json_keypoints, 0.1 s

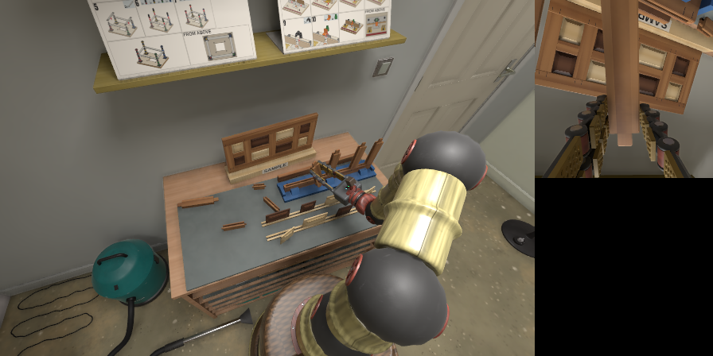R 524 -249 232, 95 26 -15, -30 91 -30, 35. Camera 44 160 945, 57 -22 -79, -36 -93 0
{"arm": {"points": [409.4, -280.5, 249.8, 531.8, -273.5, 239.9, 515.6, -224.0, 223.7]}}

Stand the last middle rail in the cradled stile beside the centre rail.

{"arm": {"points": [421.1, -257.8, 237.4, 541.3, -258.1, 231.2, 539.6, -238.4, 228.8]}}
